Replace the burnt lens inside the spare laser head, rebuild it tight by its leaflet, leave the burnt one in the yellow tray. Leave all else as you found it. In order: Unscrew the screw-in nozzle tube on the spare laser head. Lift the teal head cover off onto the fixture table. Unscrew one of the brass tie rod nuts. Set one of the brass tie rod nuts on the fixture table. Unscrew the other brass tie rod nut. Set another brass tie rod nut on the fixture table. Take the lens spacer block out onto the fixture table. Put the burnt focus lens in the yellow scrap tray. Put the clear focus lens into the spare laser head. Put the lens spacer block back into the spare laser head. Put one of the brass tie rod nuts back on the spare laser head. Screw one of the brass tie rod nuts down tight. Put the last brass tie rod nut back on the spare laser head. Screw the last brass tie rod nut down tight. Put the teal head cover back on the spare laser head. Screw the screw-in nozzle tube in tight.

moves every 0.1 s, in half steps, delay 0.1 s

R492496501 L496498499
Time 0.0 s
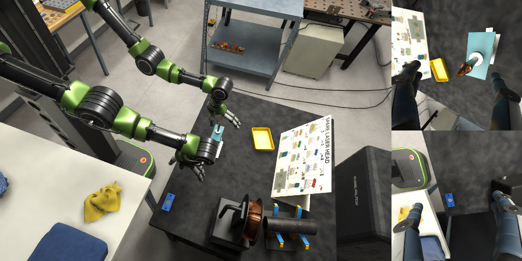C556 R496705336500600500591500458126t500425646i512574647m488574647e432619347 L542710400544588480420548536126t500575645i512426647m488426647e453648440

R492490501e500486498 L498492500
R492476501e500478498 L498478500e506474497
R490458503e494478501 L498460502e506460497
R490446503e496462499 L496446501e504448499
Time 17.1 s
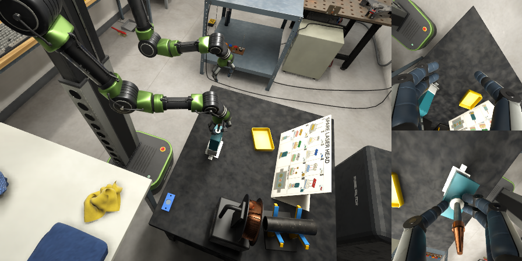C556 R535718395497600500402497479020t500480644i512517646m488516646e433654390 L544701478500600500592500539067t500543645i512458646m488458646e445661489

Rt500534481i500473487m500473487
Rt500532482m500475488
R496498499500488500500t500531483i500474488
R496498499498462500500t500530484
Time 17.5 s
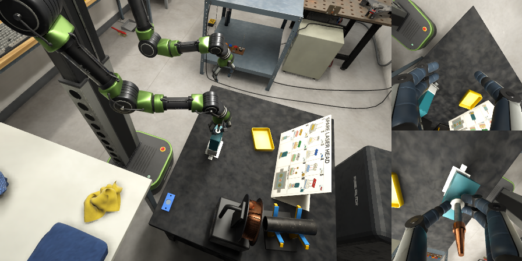C556 R535718395497600500402497479017t500482643i512516645m488515645e433654390 L544701478500600500592500539067t500543645i512458646m488458646e445661489

R496500499498430500500i500475489m500476489
R496500499500396500500t500529484i500476489
R496500499500372500500t500529485m500477489
R496500499502358500500
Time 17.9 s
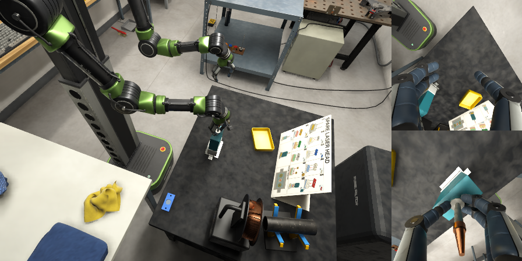C556 R535718395497600497426496433017t500482643i512516645m488515645e437652388 L544701478500600500592500539067t500543645i512458646m488458646e445661489

R496500499502350500500
R496500499504348501500
R496500497504348501500
R496500497502348500500
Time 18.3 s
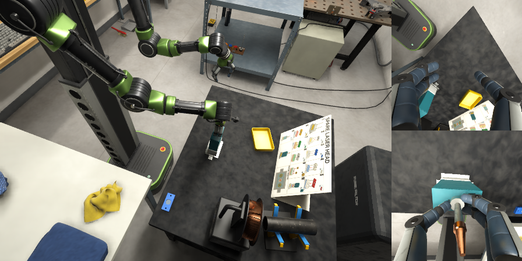C556 R535718395500600495492495400017t500482643i512516645m488515645e447646386 L544701478500600500592500539067t500543645i512458646m488458646e445661489

R496500497500348500500
R496498497499348496500
R494498497497348492500
R494500497495348489500
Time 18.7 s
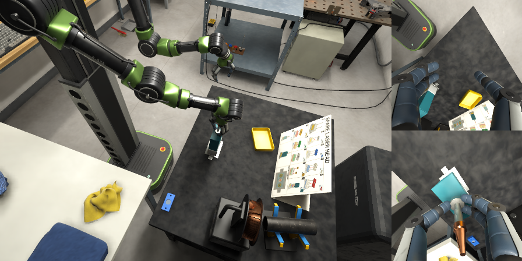C556 R535718395506600497572494431017t500482643i512516645m488515645e462633386 L544701478500600500592500539067t500543645i512458646m488458646e445661489

R494500497493348491500
R496500497490350497500
R498498498490350503500t500528486
R500498498491348509500
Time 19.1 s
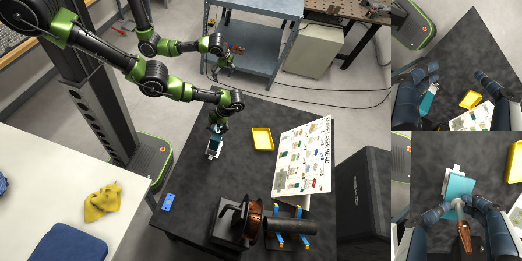C556 R534718395510599502597489522017t500482643i512516646m488516645e465630393 L544701478500600500592500539067t500543645i512458646m488458646e445661489

R500500500490348511500
R500500500493348509500
R500500500495348505500
R500500500495346503500
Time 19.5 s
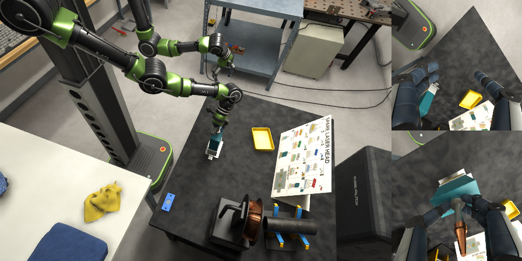C556 R535718395503600504554495584017t500482643i512516645m488515645e463632397 L544701478500600500592500539067t500543645i512458646m488458646e445661489

R498500500496346499500
R498500502496348499500
R498500502498348498500
R496500501498348498500
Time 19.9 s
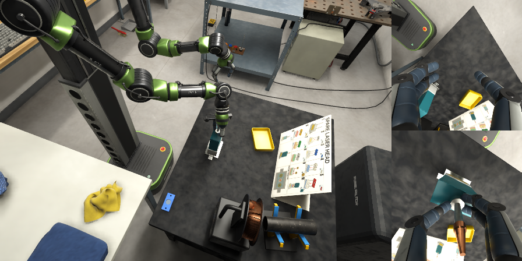C556 R535718395498600504470495595017t500482643i512516645m488515645e448645397 L544701478500600500592500539067t500543645i512458646m488458646e445661489

R496500501499354496500
R496500501499370496500
R496500501499390496500
R496500499501416496500
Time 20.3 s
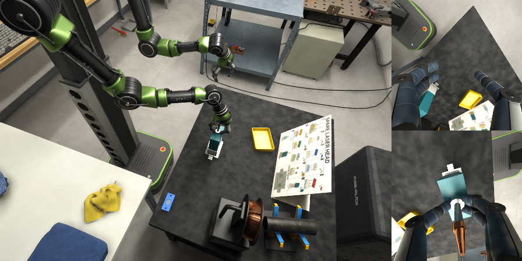C556 R535718395496600501410496543017t500482643i512516645m488515645e436652393 L544701478500600500592500539067t500543645i512458646m488458646e445661489

R496500499500442498500
R498500500500468498500
hold
Rt500527487m500477490
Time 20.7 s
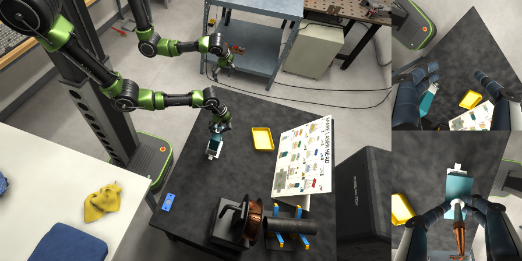C556 R535718395496600500401496512017t500482643i512516645m488515645e433653391 L544701478500600500592500539067t500543645i512458646m488458646e445661489

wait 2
R496498499t500517493i500485494m500486495
Rt500503499i500497499m500497499
R496496499t500499500i500501500m500501500
R496494499500504500500t500498500i500502500m500502500
R496494497500526500500t500498500i500503500m500503500
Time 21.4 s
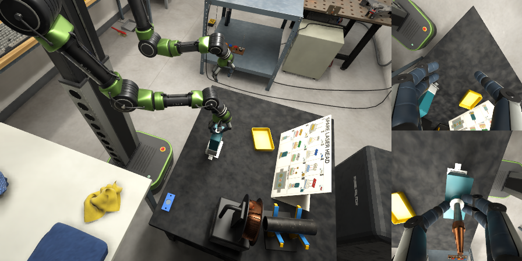C556 R535718395497600500401497511022t500479644i512518646m488517646e433654391 L544701478500600500592500539067t500543645i512458646m488458646e445661489

R496492497500556500500
R498494500500592500500
R498496500500620500500
R498498500498638500500t500500499
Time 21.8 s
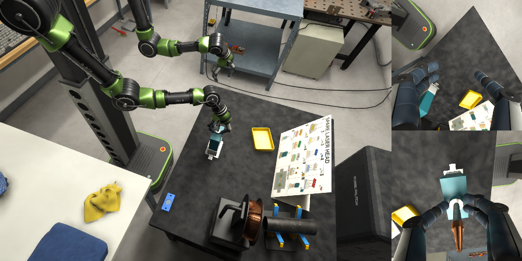C556 R535717395496600502411496545025t500477644i512520646m488519646e434653393 L544701478500600500592500539067t500543645i512458646m488458646e445661489

R498498498498646500500
R500496500498650500500
R498496500498650500500
R498496500498650500500t500500501i500503500m500503500
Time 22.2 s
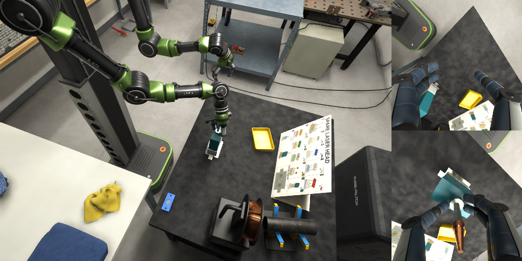C556 R535717395499600504475495597025t500477643i512520646m488519646e444647396 L544701478500600500592500539067t500543645i512458646m488458646e445661489

R496496499498650502500t500499501m500504500
R494496497500652498500t500499501
R492496497503652494500
R492496497507650491500
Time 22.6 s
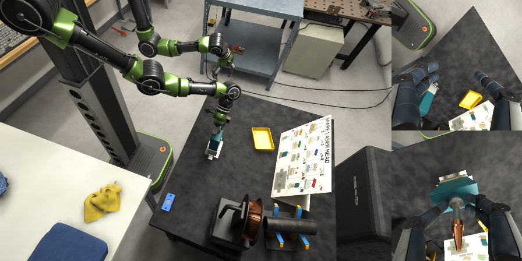C556 R535717395505600503567494574030t500476644i512523646m488523646e462633397 L544701478500600500592500539067t500543645i512458646m488458646e445661489

R492496499510650489500t500500501i500501501m500501501
R492496499511650493500t500499501
R494498501510650501500
R496498499511650508500
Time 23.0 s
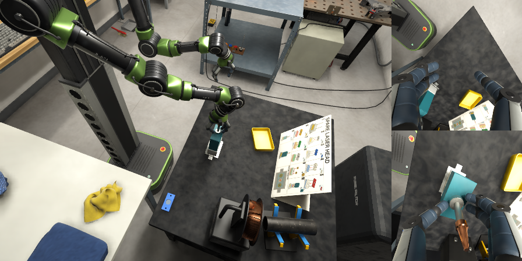C556 R535717395511599499599489496032t500475645i512524647m488524647e464632392 L544701478500600500592500539067t500543645i512458646m488458646e445661489

R500498500510652512500
R500498500509652511500
R500496502507652509500m500501500
R498498502505652505500
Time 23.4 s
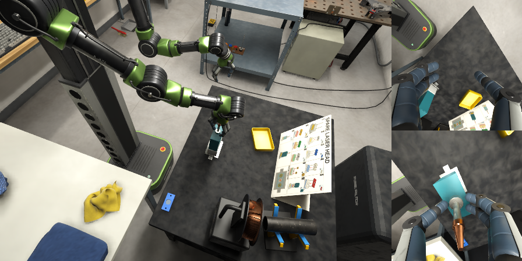C556 R535717395503600496560495420032t500475645i512524647m488524647e461634386 L544701478500600500592500539067t500543645i512458646m488458646e445661489

R498496502504652501500
R498498502502652498500
R498498502501652496500
R498498502501652496500
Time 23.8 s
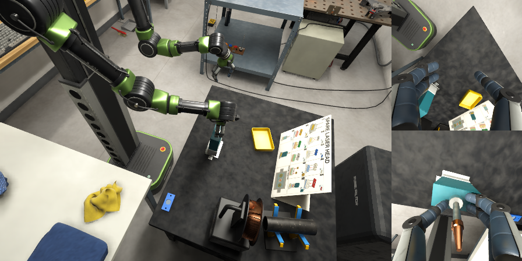C556 R535717395498600496476495403032t500475645i512524647m488525647e446646385 L544701478500600500592500539067t500543645i512458646m488458646e445661489

R500500502501650496500
R502500500501636494500
R502500500499618494500
R502500500499590494500
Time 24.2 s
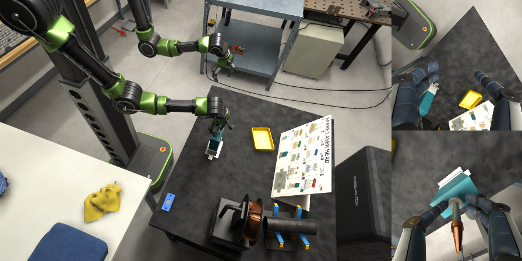C556 R535718395496600498417495444032t500475645i512524647m488525647e437652388 L544701478500600500592500539067t500543645i512458646m488458646e445661489

R502500500499568496500
R500502502500540498500
R500500500500520498500
hold
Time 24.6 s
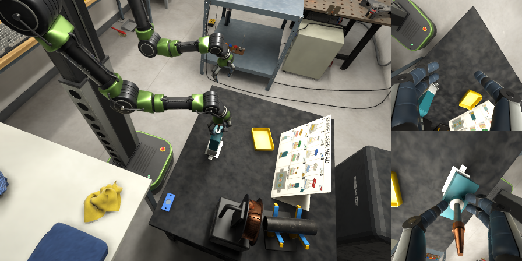C556 R535718395497600499402496479032t500475645i512524647m488525647e433654390 L544701478500600500592500539067t500543645i512458646m488458646e445661489

hold
hold
Rt500503500i500496500m500496500
Rt500505500i500494500m500495500
Rm500495500
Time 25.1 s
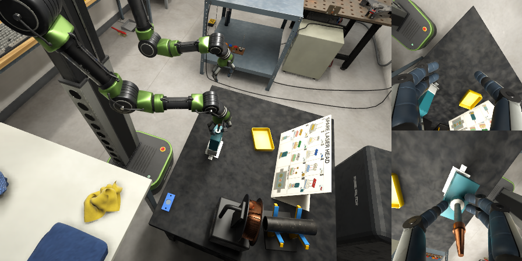C556 R535718395497600499402497480027t500477645i512521647m488522647e433654390 L544701478500600500592500539067t500543645i512458646m488458646e445661489

Rt500504500i500496500m500495500
Rt500508497i500494498m500494498
Rt500518493i500486495m500487495
R496498499500498500500t500522490i500483493m500484493
R496498501500476500500t500520491m500485494
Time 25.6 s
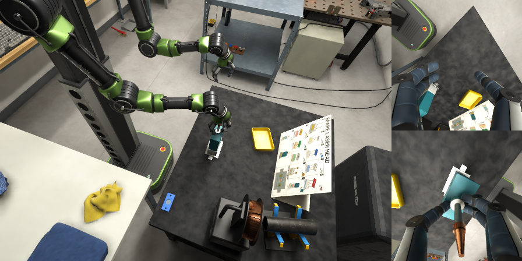C556 R535718395497600499402497480018t500482645i512517646m488517646e433654390 L544701478500600500592500539067t500543645i512458646m488458646e445661489

R494498501500448500500t500520491m500484494
R494498501500410500500t500521491i500483494
R494498501500382500500i500483493
R494498501502362500500
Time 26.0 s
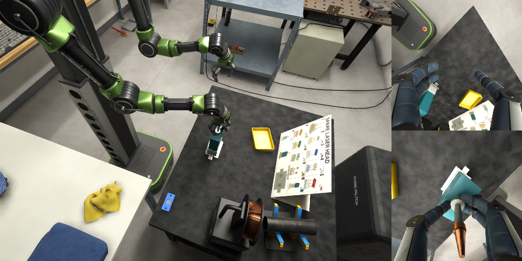C556 R535718395497600498410496457017t500482644i512516646m488517645e434653389 L544701478500600500592500539067t500543645i512458646m488458646e445661489

R494496501502354500500
R494496499504350501500t500520491i500484494m500486495
R494496499504348501500
R494496499504348501500i500485494
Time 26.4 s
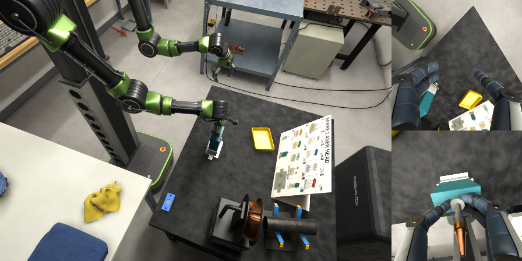C556 R535718395499600495470495405017t500482644i512516646m488517646e444648386 L544701478500600500592500539067t500543645i512458646m488458646e445661489

R494496499502348500500t500519492
R494496497500348498500
R494496497499348494500
R494496497495348491500
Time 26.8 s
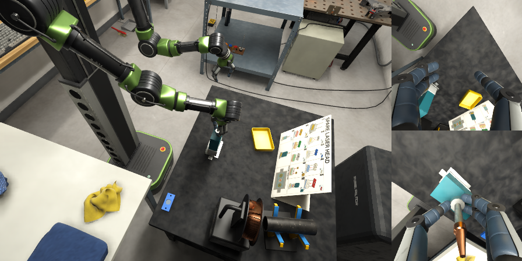C556 R535718395504600497555495416017t500482644i512516646m488517646e460636386 L544701478500600500592500539067t500543645i512458646m488458646e445661489

R494496497493348489500
R496496497491348493500
R498496498490348499500
R500496498489348507500
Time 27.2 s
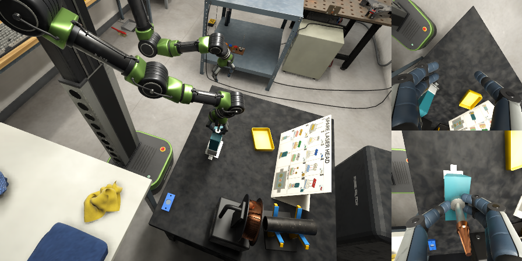C556 R534718395511599501599489500017t500482644i512516646m488517646e464630392 L544701478500600500592500539067t500543645i512458646m488458646e445661489

R500496500490348511500
R502496500492348511500
R500496500493348507500
R500496500495346503500
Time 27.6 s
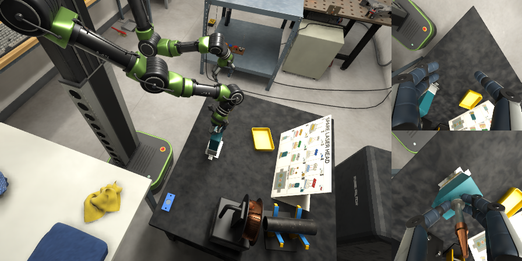C556 R534718395505600504571494570017t500482644i512516646m488517646e464631396 L544701478500600500592500539067t500543645i512458646m488458646e445661489

R498496502496346501500
R498498502498346500500
R498498502498348498500
R498498502498348498500
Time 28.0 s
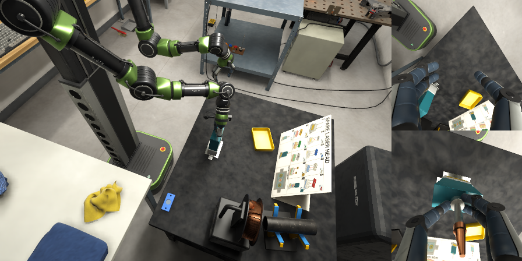C556 R535718395499600504491496599018t500482644i512516646m488517646e450643397 L544701478500600500592500539067t500543645i512458646m488458646e445661489

R495496503498348498500
R495496503499360496500
R496496501501378496500t500518493i500486495m500488496
R498496502501406496500
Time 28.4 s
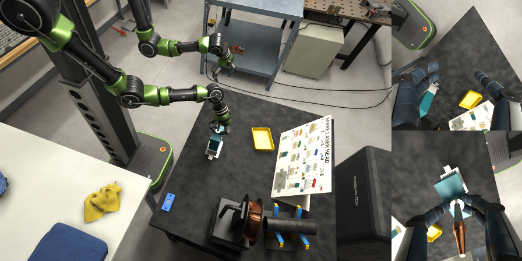C556 R535718395496600501413496549018t500481644i512516646m488516646e435653393 L544701478500600500592500539067t500543645i512458646m488458646e445661489

R498496502501430496500
R498498502501456496500i500487495
Rt500517494m500489496
Ri500488495
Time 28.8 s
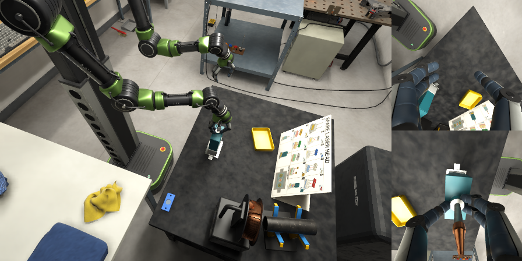C556 R535718395497600500401497514018t500481645i512516646m488516646e433654392 L544701478500600500592500539067t500543645i512458646m488458646e445661489

hold
Rt500516494m500490496
Rt500515494i500489495
R496496501t500509497i500493498m500494498
Rt500502500i500499500m500499500
R496494501t500499500i500501500m500501500
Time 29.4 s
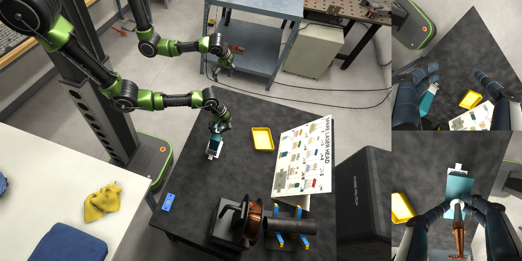C556 R535718395497600500401497511019t500481645i512516646m488517646e433654391 L544701478500600500592500539067t500543645i512458646m488458646e445661489

R496492501t500498500i500502500m500502500
R496492499500510500500t500497500i500503500m500503500
R496492499500534500500t500496500i500506500m500505500
R498494498500566502500t500496500i500506500m500505500
